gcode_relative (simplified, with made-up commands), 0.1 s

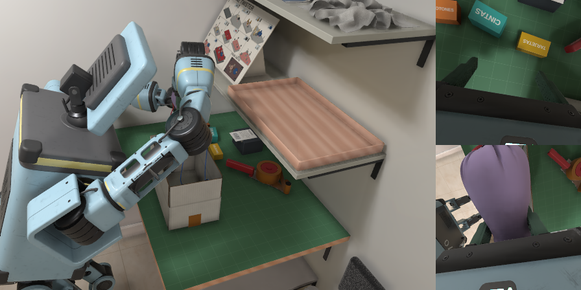R 440 103 1235, 1 12 -99, 100 -4 0, 57. L 580 405 933, 48 0 -88, 1 -100 0, 110. Base. Camera 70 -924 1861, 35 74 -58, 92 -38 7

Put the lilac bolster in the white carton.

T1 G91 G1 X-0.1 Y2.8 Z3.4 A0.3 B0.0 C0.0 S55.0
T2 G91 G1 X0.0 Y0.0 Z0.0 A0.0 B0.0 C0.0 S110.0
